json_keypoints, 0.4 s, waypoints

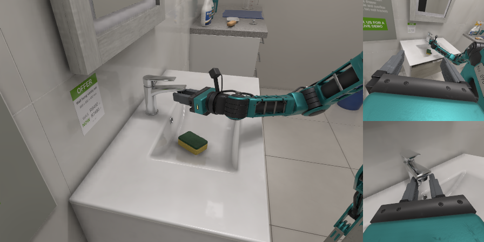R 371 -649 898, 31 -94 -16, -95 -31 0, 31. L 312 64 1191, 26 -93 -26, -96 -27 1, 94. Camera 729 -57 1275, -43 -70 -57, -85 52 0
{"right": {"points": [333.6, -536.8, 917.4, 395.0, -641.2, 898.5, 346.7, -657.3, 898.5]}, "left": {"points": [280.1, 175.6, 1222.0, 256.9, 48.5, 1191.3, 366.5, 79.8, 1190.3]}}

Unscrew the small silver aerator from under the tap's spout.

{"right": {"points": [288.3, -564.8, 917.5, 389.7, -631.2, 898.5, 353.5, -667.0, 898.6]}, "left": {"points": [280.0, 175.6, 1222.0, 256.8, 48.5, 1191.3, 366.4, 79.9, 1190.3]}}
